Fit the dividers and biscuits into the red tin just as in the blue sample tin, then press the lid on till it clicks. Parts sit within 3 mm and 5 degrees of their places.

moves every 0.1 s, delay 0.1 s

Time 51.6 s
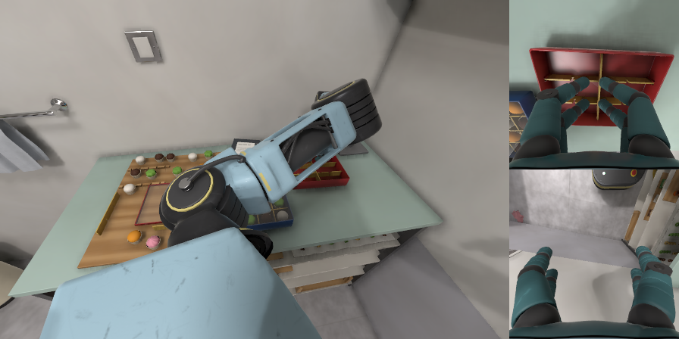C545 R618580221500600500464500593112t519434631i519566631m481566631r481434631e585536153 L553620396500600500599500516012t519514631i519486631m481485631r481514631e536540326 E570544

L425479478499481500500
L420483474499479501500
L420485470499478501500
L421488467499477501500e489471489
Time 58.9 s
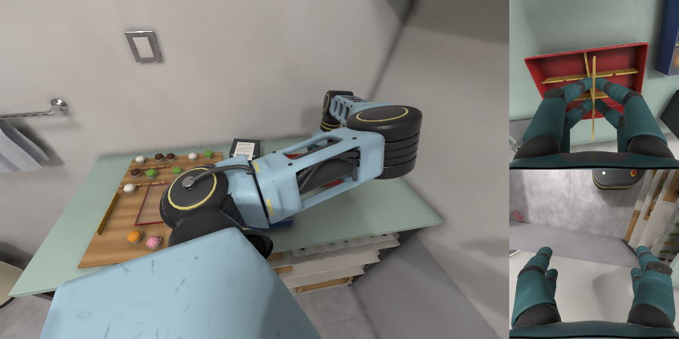C545 R618580221500600500464500593112t519434631i519566631m481566631r481434631e585536153 L560617384498600499400498499000t519507630i519493631m481492630r481506630e545543310 E570544

L536514501501492498500
L517511501
L507507500
hold
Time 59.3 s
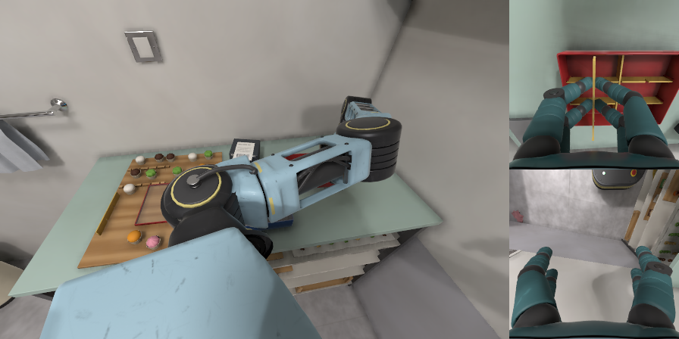C545 R618580221500600500464500593112t519434631i519566631m481566631r481434631e585536152 L572622384499600500401499490000t519507630i519493631m481492630r481506630e544550315 E570544

Lt500490496
L499500500500500499500
hold
hold
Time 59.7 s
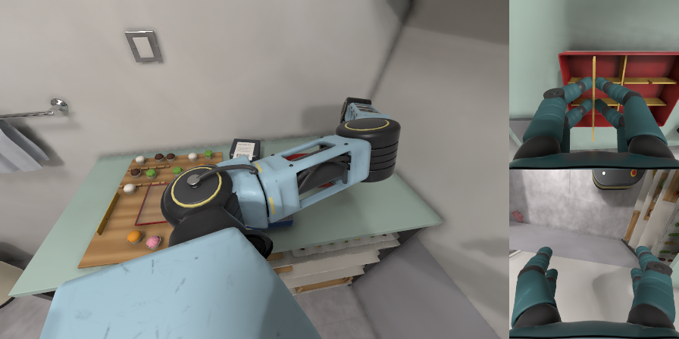C545 R618580221500600500464500593112t519434631i519566631m481566631r481434631e585536153 L573622384500600500401500490000t519507631i519493631m481492630r481506630e544550315 E570544

hold
L498499500504499500500
L497500500507499500500
L497501499507499500500
L498502499
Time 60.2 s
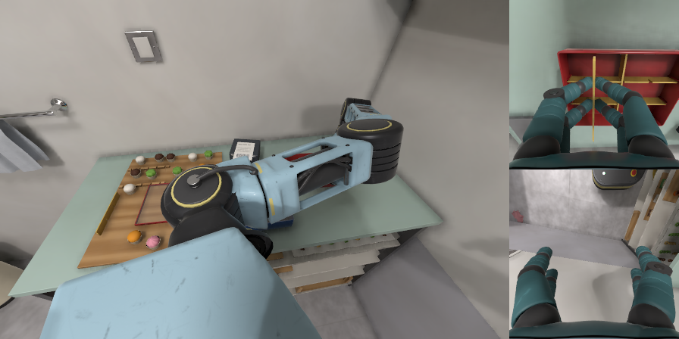C545 R618580221500600500464500593112t519434631i519566631m481566631r481434631e586536152 L572622384500600503401500489000t519506631i519493631m481492630r481506630e545550313 E570544

L499504499
L499507500
L499507499
L499506498
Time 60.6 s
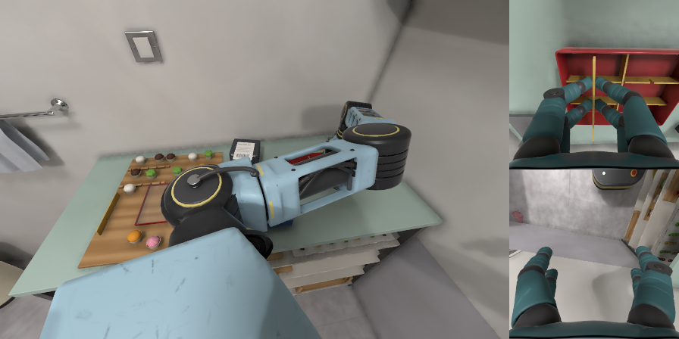C545 R618580221500600500464500593112t519434631i519566631m481566631r481434631e585536153 L572624385500600507401500489000t519506631i519493631m481492630r481506630e546551311 E570544

L499505498497500500500
L499505500494500499500
L498505501494500499500
hold
